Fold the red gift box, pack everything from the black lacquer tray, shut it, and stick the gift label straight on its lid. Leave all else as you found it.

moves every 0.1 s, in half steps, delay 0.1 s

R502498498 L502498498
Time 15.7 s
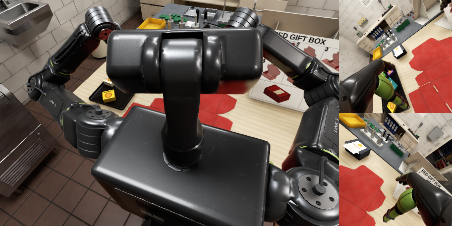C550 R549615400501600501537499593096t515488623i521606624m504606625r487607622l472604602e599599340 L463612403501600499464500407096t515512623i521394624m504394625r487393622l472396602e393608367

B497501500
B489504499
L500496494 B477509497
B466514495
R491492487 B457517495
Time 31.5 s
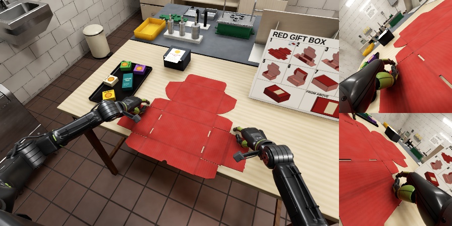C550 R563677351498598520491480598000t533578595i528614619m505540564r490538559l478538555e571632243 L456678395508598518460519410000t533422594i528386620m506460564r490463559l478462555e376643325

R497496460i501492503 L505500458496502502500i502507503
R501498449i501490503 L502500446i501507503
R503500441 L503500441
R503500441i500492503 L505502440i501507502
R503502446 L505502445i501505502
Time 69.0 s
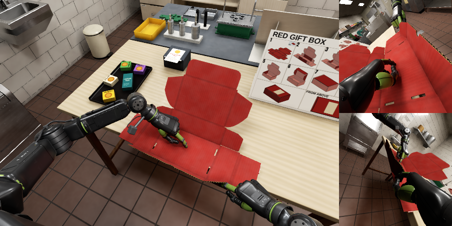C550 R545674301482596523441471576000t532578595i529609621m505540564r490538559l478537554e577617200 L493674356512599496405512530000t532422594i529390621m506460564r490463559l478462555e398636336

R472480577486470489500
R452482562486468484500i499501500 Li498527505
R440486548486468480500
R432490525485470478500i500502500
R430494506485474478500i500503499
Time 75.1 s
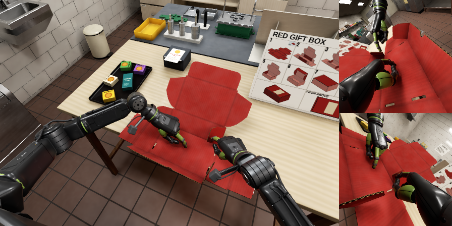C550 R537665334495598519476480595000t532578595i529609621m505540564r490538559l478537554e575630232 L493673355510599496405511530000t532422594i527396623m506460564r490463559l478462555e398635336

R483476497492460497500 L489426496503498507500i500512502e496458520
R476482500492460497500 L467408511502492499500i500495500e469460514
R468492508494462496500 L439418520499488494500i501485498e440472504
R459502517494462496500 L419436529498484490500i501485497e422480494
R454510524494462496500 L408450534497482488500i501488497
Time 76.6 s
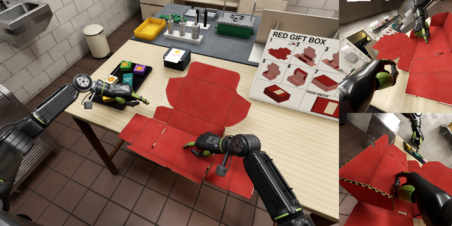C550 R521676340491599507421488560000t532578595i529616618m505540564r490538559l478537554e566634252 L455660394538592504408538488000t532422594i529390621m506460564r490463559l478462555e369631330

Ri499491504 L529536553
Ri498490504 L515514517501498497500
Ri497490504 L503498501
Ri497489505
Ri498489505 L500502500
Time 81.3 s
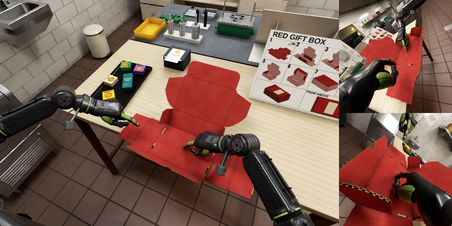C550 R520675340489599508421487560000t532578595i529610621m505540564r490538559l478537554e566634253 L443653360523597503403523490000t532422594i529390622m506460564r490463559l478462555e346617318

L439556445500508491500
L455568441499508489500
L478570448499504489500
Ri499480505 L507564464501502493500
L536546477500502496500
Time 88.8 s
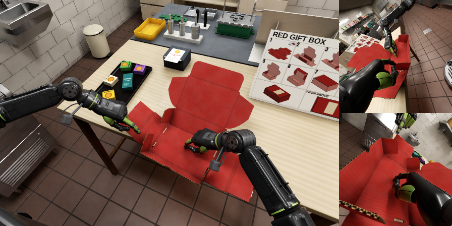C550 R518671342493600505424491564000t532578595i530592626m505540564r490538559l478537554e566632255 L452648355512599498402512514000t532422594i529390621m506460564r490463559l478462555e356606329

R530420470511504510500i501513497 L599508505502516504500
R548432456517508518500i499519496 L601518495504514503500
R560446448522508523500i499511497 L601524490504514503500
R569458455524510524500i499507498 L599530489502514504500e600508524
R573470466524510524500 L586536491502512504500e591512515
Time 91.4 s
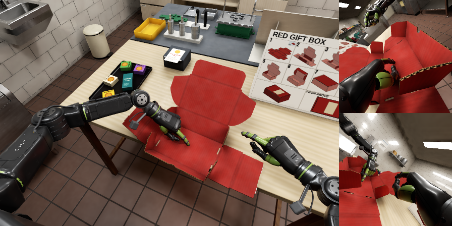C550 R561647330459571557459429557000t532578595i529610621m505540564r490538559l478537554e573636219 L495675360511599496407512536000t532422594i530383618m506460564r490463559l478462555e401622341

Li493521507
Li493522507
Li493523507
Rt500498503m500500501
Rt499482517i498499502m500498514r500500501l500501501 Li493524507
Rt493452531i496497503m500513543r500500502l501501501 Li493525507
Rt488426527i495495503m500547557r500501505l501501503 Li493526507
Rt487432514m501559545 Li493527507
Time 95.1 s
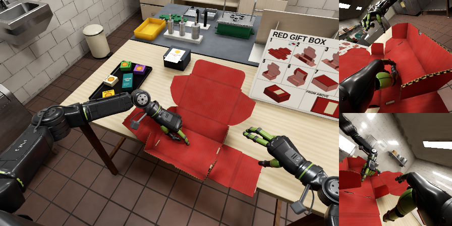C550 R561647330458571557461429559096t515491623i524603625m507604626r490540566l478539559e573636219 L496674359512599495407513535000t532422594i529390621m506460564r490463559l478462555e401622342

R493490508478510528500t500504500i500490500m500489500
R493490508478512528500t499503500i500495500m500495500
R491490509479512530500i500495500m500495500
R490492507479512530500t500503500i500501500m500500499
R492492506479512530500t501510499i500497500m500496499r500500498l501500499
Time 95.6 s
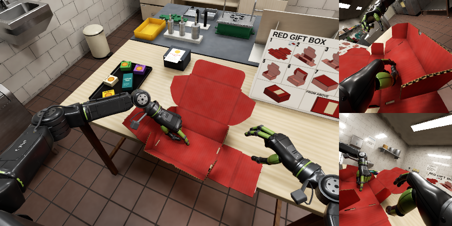C550 R559645331445568548486436575066t515507625i524587626m507589626r490540566l478539559e574634219 L496674359512599495407513535000t532422594i529390621m506460564r490463559l478462555e401622342

R493490508479512530500t500503500i500498500m500498500r500500499l501500500e508480498
R493490508479510530500t500511500i500492500m500493500r500500498l500500498
R492492506478510528500t500495500i500500499m500499501r500500501l500500501
R490494507478512528500t500495500i500501500
R490492507478512528500m500502500
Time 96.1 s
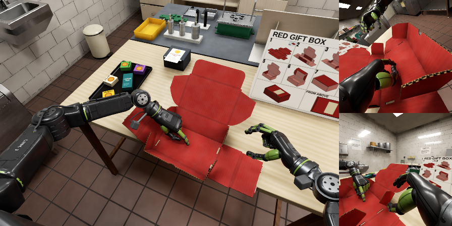C550 R556643332431560541510452587052t515516625i524582625m507583625r490540565l479539558e576629219 L496674359512599495407513535000t532422594i529390621m506460564r490463559l478462555e401622341

R492492506479512530500
R492492506479512530500
R490492507478510528500
R492492506478510528500
R492492506479512530500
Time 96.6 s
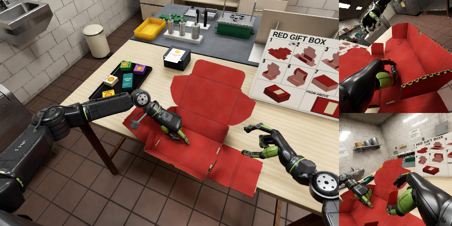C550 R554640333420548538530477593062t515508624i524585626m507585625r490540566l479539560e578625219 L496674359512599495407513535000t532422594i529390621m506460564r490463559l478462555e401622341

R492492506479512530500
R489492505478512528500
R489494505478512528500
R489494510479512530500e507478506
R484502523478506528500
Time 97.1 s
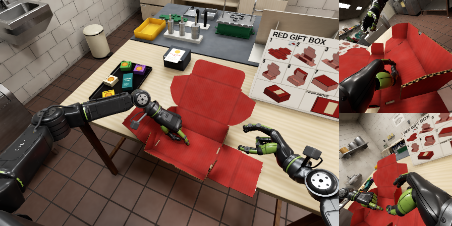C550 R552638334414532539543506590062t515508624i524585626m507585625r490540566l479539560e579621218 L496674359512599495407513535000t532422594i529390621m506460564r490463559l478462555e401622341

R476512544481498524500
R466524564481490522500
R462534579483486521500
R463540577486486517500
R471548560488490512500
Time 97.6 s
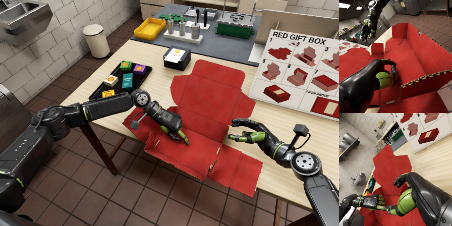C550 R545642347406518531535532588062t515508624i524585626m507585625r490540566l479539560e577623235 L496674359512599495407513535000t532422594i529390621m506460564r490463559l478462555e401622342

R479544532492494506500
R483538501
R483522477
R478504462
R473496457e517490452
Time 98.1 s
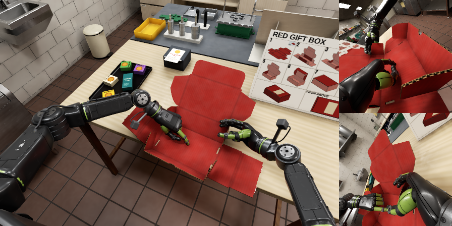C550 R539652352404514524528539588062t515508624i524585626m507585625r490540566l479539560e572630244 L496674359512599495407513535000t532422594i529390621m506460564r490463559l478462555e401622342

R469504453e516490453
R468514451e511496453
R468522451e508502455
R475526461m494499501e506502466
R486526480
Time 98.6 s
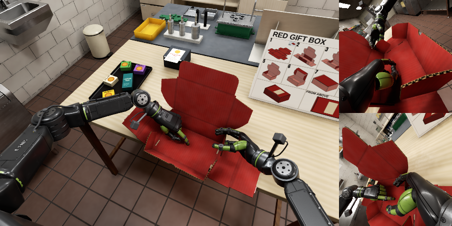C550 R533651340404514525529536589062t515508624i524585626m511585625r490540566l479539560e576628232 L496674359512599495407513535000t532422594i528390621m506460564r490463559l478462555e401622341

R493522494m493501501
Rm492502500
hold
Rm492503500 L489520505
Rm491503500 L496504497506496513500i496530505
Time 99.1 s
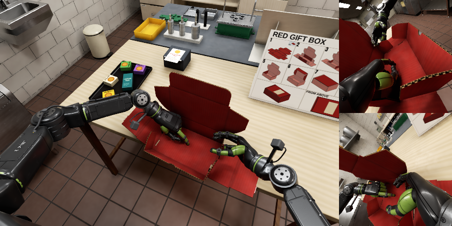C550 R531651338405515526529535589061t515508624i524585626m510583626r490540566l479539560e576627229 L495674359512599495407513535000t532422594i528390621m506460564r490463559l478462555e401622342

Rm491504499 L499476494e502466510
Rm492504499 L498444496502498510500i498526503e499452512
Rm492506499 L498426486502496504500i500510501
Rm491507500 L495432460500490496500t500499499i503485499
Rm491508500 L489456433498484490500i504479497
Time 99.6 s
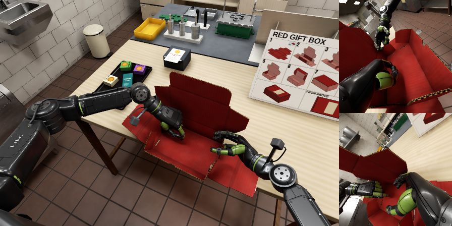C550 R531651338405515526530534589060t515508624i524585626m508581625r490540566l479539560e576627229 L495664357508600497406508532000t532423595i524417626m506460564r490463559l478462555e399615343

Rm490508500 L487474409496478486500i503483497
Rm490508500 L484486395495474485500i502490497
R497528497490498507500m490509500 L484492390495474485500i501491497e447494490
L489502395494476483500
Rm490508499 L495516408495476480500e472562478
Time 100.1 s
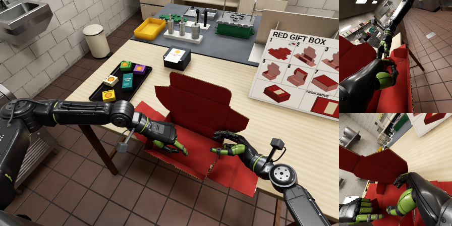C550 R531650338405515526530534589061t515508624i524585626m507583625r490540566l479539560e576627229 L492657333520598499403520512000t532422594i528395623m506460564r490463559l478462555e384611342

Rm490508499 L499530417498474477500e479604464
L500538425500472476500e484624448
L506542438502472475500e493624437
Rm490508499 L516548459502474477500
L524546485503478483500
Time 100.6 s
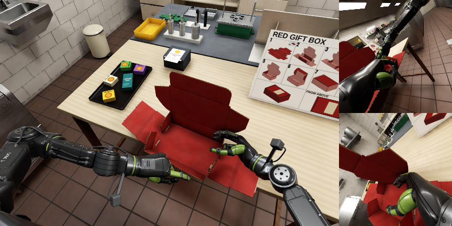C550 R531650338405515526530533589062t515508624i524585626m506585625r490540566l479539560e576627229 L492665311539592506409540488000t532422594i529390621m506460564r490463559l478462555e378637331

L530532512503484492500
L531510534501492502500
L529486548499502512500
L525472554497508517500
L523472555495510518500
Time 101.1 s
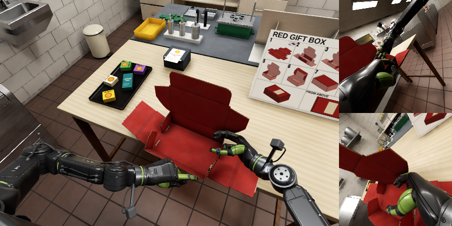C550 R531650338405515526530533589062t515508624i524585626m506585625r490540566l479539560e576627229 L499670314542590511413544478000t532422594i529390621m506460564r490463559l478462555e384646327

L518480544496510515500
R499530498m491507499 L510490526
hold
Li498497499
hold
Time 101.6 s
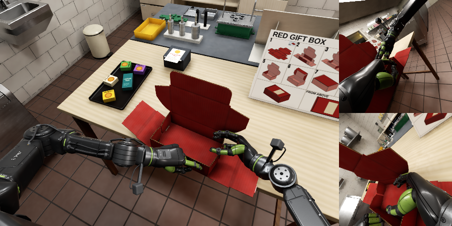C550 R531650338405515526530533590062t515508624i524585626m506586625r490540566l479539560e576627229 L502666322534594506408534484000t532422594i530392622m506460564r490463559l478462555e389635335

R499530498490498507500
R497534497499500498500 Li497497499
R494536496510502489500 Li497496499
R491538495516504486500
R491536495517504485500m492506500 Li497496499
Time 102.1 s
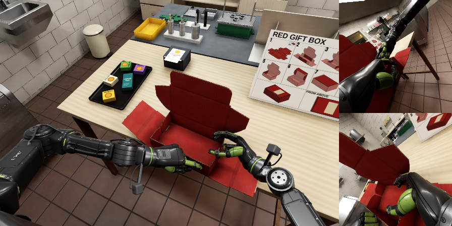C550 R530652338407521529533521592063t515508624i524585626m505587625r490540566l479539560e576629227 L502666322534594506408535484000t532422594i530391622m506460564r490463559l478462555e389635335

R494536496520502486500
R497536495521500488500m493502500
R499534494521500488500m494500500 Li496496498
R499532494521500488500m494498500
R500526496511500495500t499501500m498501500
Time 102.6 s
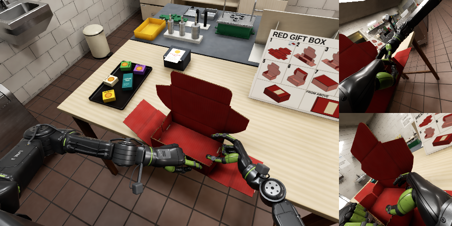C550 R529656337411528536535491593065t518509625i524585626m503592625r490540566l479539560e571639223 L502666322534594506408534484000t532422594i529391622m506460564r490463559l478462555e389635335

Rt495507500i500497500m503497500r500500499l500500499
Rt493512499i500494500m503493500r500500497l501500497
Rm502492500
Rt492511498i500493499m500491499r500500497 Li498496498
R501516502t492518496i499489498m499486498r500500497l500500497
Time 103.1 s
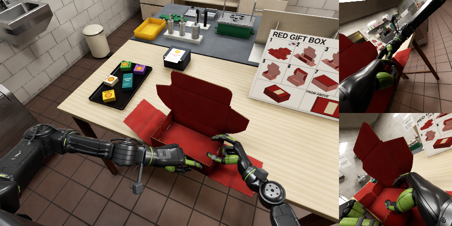C550 R529657337411528537535488593049t525520624i524579626m507587625r490540563l479539557e569643221 L502666322534594506407534484000t532422594i528390621m506460564r490463559l478462555e389635335

R502514504t492511498i499493499m499489499 Li499496498
R502514504t492502500i500499500r500500497 Li499497499
R502514504t493492502i500504501m499496501r500500497l501501498
Rt493490502i501505501m499498501l501501498 Li499496499
Rt493491502i500504501m499500501r500501498l500501498 Li499497499
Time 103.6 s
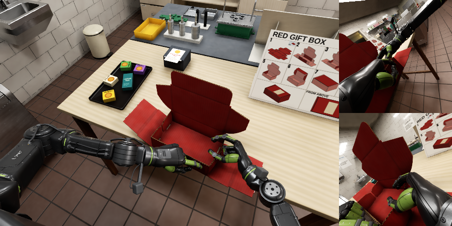C550 R529657338412528537535488593034t523527623i523574625m508577624r490540559l479540554e568643222 L502666322534594506407534484000t532422594i528390621m506460564r490463559l478462555e389635335

Rt493491501i500503500m499501500r499502500l500501500
Ri500502500r499501501l500500501
Rt493492500i500502500m499501500r500500503l500500503 Li498496499
Rr500500503l500499503
Rt493492500r500500503
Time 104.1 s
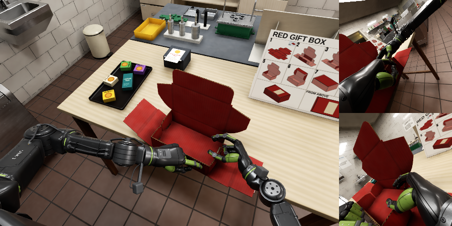C550 R530657338412528538536488593041t522523624i523578625m508579625r490541560l479540555e568643223 L502666322534594506408534484000t532422594i529390621m506460564r490463559l478462555e389635335

Rm498500500r500500502l500499502
R496518495r500500502
R496522495i500501500l500500502 L497502499
Rr500500502 L475516483500496496500
Rt492492501 L445530466501496488500
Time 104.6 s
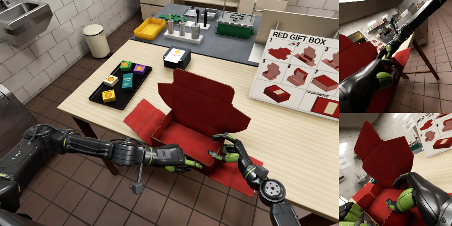C550 R530657338412528538535487593043t523522624i523579625m508580625r490541563l478539558e568643223 L502666322534594507408535483000t532422594i528388621m506460564r490463559l478462555e389635335

R495522494498500501500 L421510477500500491500i501501500
L409478505499506498500i502503501e403446490
L408454525499510503500e403404501
L408444534498510505500
R496522495 L411444537499510507500
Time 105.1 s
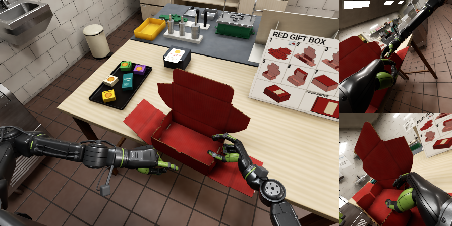C550 R530658338412528538535487593044t524521625i523580625m508580625r490541565l478539558e568643223 L480663322538592506409538487000t532422594i529389621m506460564r490463559l478462555e366628329

Rm498500501 L414446538499512507500
L421456543498510505500
L430468553499508503500
Rm498499500 L436478561499508503500
L431482574500510504500e468492464
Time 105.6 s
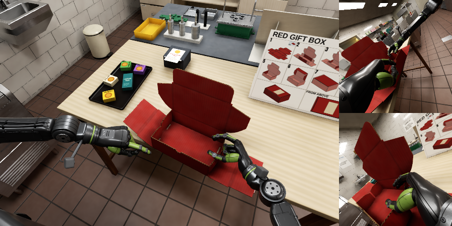C550 R530658338412528538535487593045t524521625i523580625m508581626r490541565l478539558e568643223 L458652333534594502406534496000t532422594i529390621m506460564r490463559l478462555e346605321

L428484582500512504500
L423486586500512504500
L423486586502512504500
L424488584500514504500
L431488579499512503500
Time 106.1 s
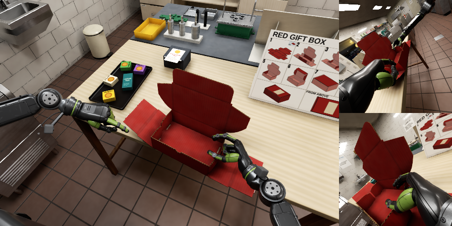C550 R530658338412528538535487593045t524521625i523580625m508581625r490541565l478539558e568643223 L437648355532595498405532506000t532422594i529390621m506460564r490463559l478462555e341604314

L460490547
L489496514501502502500
hold
hold
hold
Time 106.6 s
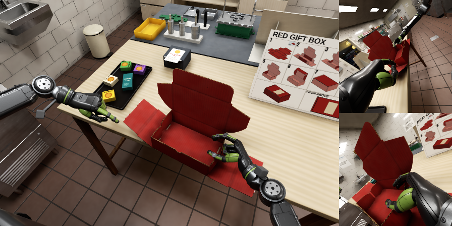C550 R530658338412528538535487593045t524520625i523580625m508581625r490541565l478539558e568643223 L430647363531595497406531510000t532422594i529390621m506460564r490463559l478462555e342604316

hold
hold
L504500500
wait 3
Lt500503503i499501500m500500501
Lt499517517i498502501m500501514
Lt493551532i496503502m499487543r500500501l501500501
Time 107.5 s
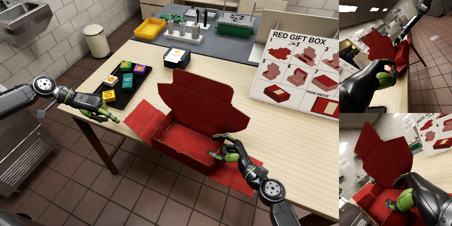C550 R530658338412528538535487593045t524520625i523580625m508581625r490541565l478539558e568643223 L430647363531595497406531510000t532423596i528390621m506460565r490463559l478462555e342604316

Lt488577527i496503502m500453557r500498505l501500502
Lt486573513i497503502m500442545r500499505
Lt488545499m501451519l500499503
Lt493521496m501474502l500499503
Lm501485500r500499501
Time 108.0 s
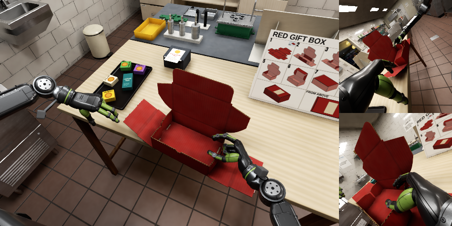C550 R530658338412528538535487593045t524520625i523580625m508581625r490541565l478539558e568643223 L430647363531595497406531510093t517507625i524394624m506405625r490462564l478462558e342604316

Lr500499501
Lr500499501
L503498501t500492501i500510501m500509500r500499502
L505498511500502500500t500485501i500516501m500512500
L506498522499504498500t500485501i500515501m500512500
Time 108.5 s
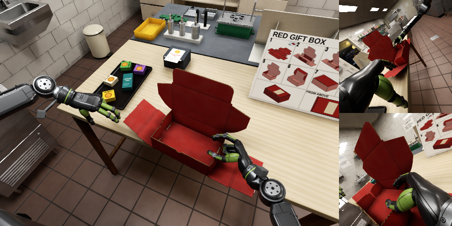C550 R530658338412528538535487593045t524520625i523580625m508581625r490541565l478539558e568643223 L430647364531595497406531510093t515507624i524400625m506398625r490460566l478461560e342604316

L508498527t500489500i500512500m500512500
L508500527499502498500t500488500i500512500m500512500
L508498527501504497500t500486500i500512500m500512500
L507498525501504497500t500488500i500512500m500512500
L507500525499502498500t500490500i500512500m500512500e521500521
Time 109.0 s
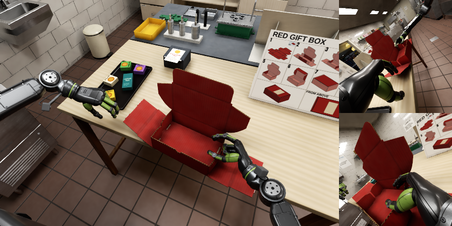C550 R530658338412528538535487593045t524520625i523580625m508581625r490541565l478539558e568643223 L432647371533594495407534514052t515486625i524421625m506417625r490460566l478461560e347606321

L508500527499502498500t500491500i500512500m500512500
L506498528501502497500t500491500i500505500m500512500
L507498525501502497500t500491500i500505500m500505500
L507500525499504498500t500496500m500505500
L508502527498504496500t500500499i500502500m500501500
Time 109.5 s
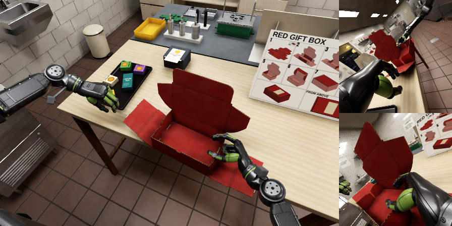C550 R530658338412528538535487593045t524520625i523580625m508581625r490541565l478539558e568643223 L434647378535593494408536516024t515473625i524434626m506433626r490460566l478461560e352608326

L512508525498502492500t500494498i499504499m500506499r500500499l501499499
L515516524499500489500t500499500i500501500m500501500r500500499l501500500
L517524523498500486500t500494499i499503499m500503499l501500499
L519530522497500484500t501491498i499505499m500504498r500500497l500500498
L520536515497500484500t500501500i500499500m500499500r500500501l500500501
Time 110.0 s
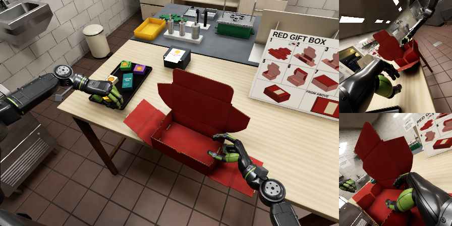C550 R530658338412528538535487593045t524520625i523580625m508581625r490541565l478539558e568643223 L437651385545589491413546516016t515469624i523437625m506437625r490460565l479461559e360612331

L519542507498500486500r500500501l500500501
L516548501498500486500e523548498
L514550498499500487500e523556494
L519550493499500489500e524550495
L525544493499502489500e530544497
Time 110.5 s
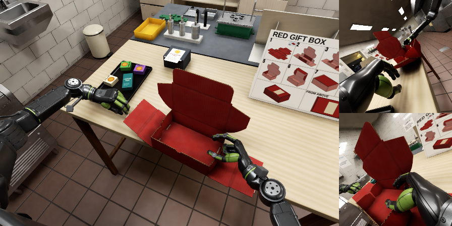C550 R530658338412528538535487593045t524520625i523580625m508581625r490541565l478539558e568643223 L442663387557582489420558515019t515470624i524436625m506436625r490460566l479461559e367624332

L534534488498506492500e536538501
L540516486498510496500e537528505
L540478486498512496500e526506508
L538448487498512496500
L538434487501514497500
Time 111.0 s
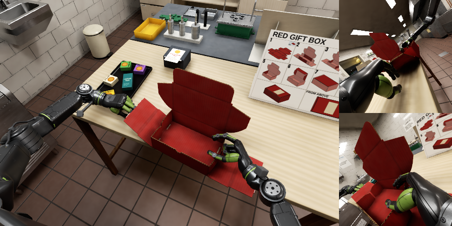C550 R530658338412528538535487593045t524520625i523580625m508581625r490541565l478539558e568643223 L451665383561578483425563520019t515470624i524436625m506436625r490460566l479461559e375632332

L541436483500516500500
L548440480503518505500
L553446477505520511500
L561452474506520513500
L562460471506518513500e537468518
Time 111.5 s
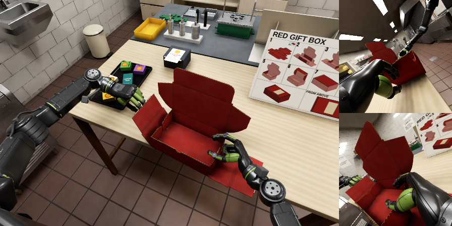C550 R530658338412528538535487593046t524520625i523580625m508581625r490541565l478539558e568643223 L463650378553581476426559534019t515470624i524436625m506436625r490460566l479461559e382626337

L564468468506514513500
L560474468505510511500
L535486480503506507500
L510492493
L499498498m500499501
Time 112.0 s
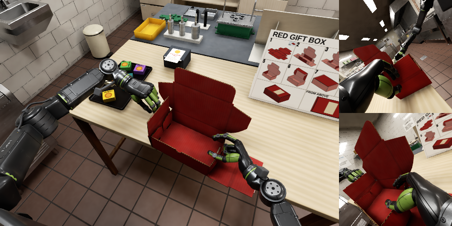C550 R530658338412528538535487593046t524520625i523580625m508581625r490541565l478539558e568643223 L476644371543587475425550544019t515470624i524436625m506436625r490460566l479461559e391620341

hold
L503502497502500499500t500508501i500492501m500490501
L509510487505500496500t500511500i500489500m500485500
L517516479508500494500t500510500m500484499
L519514480508500498500m500488499
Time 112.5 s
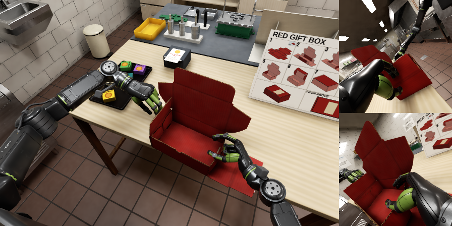C550 R530658338412528538535487593046t524520625i523580625m508581625r490541565l478539558e568643222 L477646370544586477426550545036t515478624i524428626m506426626r490460566l479461559e390621341

L521508484505500502500
L522510485504500505500
L524514485503500507500m500497501
L527518483504500509500m500498501
L527520483506500508500i500497501m500499502
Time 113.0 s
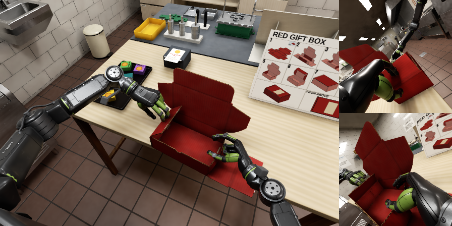C550 R530658338412528538535487593046t524520625i523580625m508581625r490541565l478539558e568643223 L482649366541589481424545547043t515482624i523428625m506420624r490460566l479461559e390623340

L526524484507500510500i501496501m500501501e513494505
L520524486507500510500i501495501m500504500
L514516491505500506500i501496501m500505500
L505506496502500504500i500496501m500504500
Lm500502500
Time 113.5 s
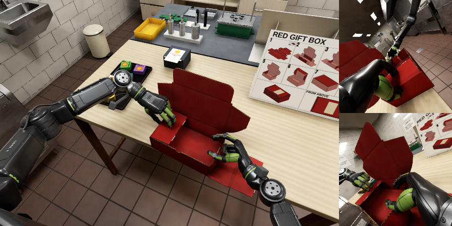C550 R530658338412528538535487593046t524520625i523580625m508581625r490541565l478539558e568643223 L487654363535592485421538549043t515482624i524424626m506423626r490460566l479461559e393622341

Li500499500
L502504499501500502500i500502499
L504516498506500508500
L505526497509500514500t500499501m500502500
L507530497510500517500i500501500
